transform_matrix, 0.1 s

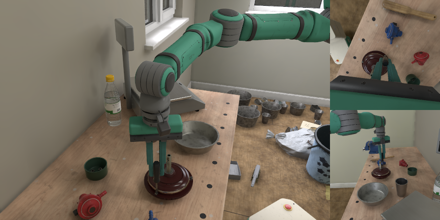R 22 761 134, 0 0 -100, 41 91 0, 17. Camera -455 1011 637, 75 -43 -50, -50 -87 1
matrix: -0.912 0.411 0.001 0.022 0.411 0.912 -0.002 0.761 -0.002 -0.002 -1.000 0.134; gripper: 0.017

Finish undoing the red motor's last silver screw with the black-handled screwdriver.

matrix: -0.627 0.779 -0.001 0.023 0.779 0.627 -0.003 0.763 -0.002 -0.002 -1.000 0.134; gripper: 0.008
